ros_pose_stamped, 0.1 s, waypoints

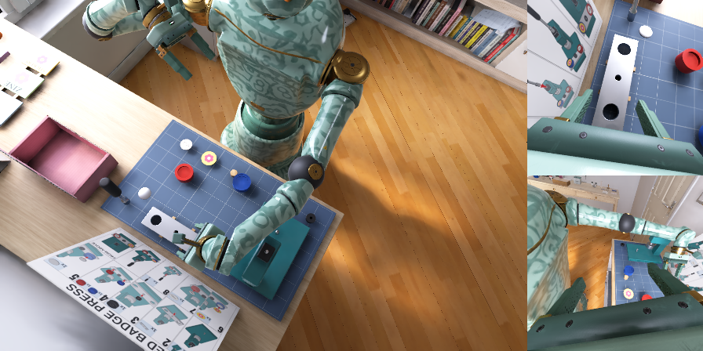R 335 -95 1140, 11 87 -48, 93 8 36, 110. L 697 89 900, -1 -56 -83, -100 0 1, 77. Base. Camera 760 278 1815, -34 -11 -93, -49 87 8
right_pose: {position: {x: 0.3350, y: -0.0948, z: 1.1405}, orientation: {x: -0.512, y: -0.692, z: -0.445, w: 0.248}}
right_gripper: {position: 0.1100}
left_pose: {position: {x: 0.6971, y: 0.0886, z: 0.9004}, orientation: {x: 0.679, y: -0.674, z: 0.203, w: 0.210}}
left_gripper: {position: 0.0770}
base: {forward: 0.0000, left: 0.0000, turn_left: 0.000}

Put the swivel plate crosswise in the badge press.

right_pose: {position: {x: 0.3349, y: -0.0944, z: 1.1397}, orientation: {x: -0.512, y: -0.692, z: -0.445, w: 0.247}}
left_pose: {position: {x: 0.6968, y: 0.0784, z: 0.8894}, orientation: {x: 0.679, y: -0.673, z: 0.205, w: 0.212}}
base: {forward: 0.0001, left: -0.0003, turn_left: -0.001}
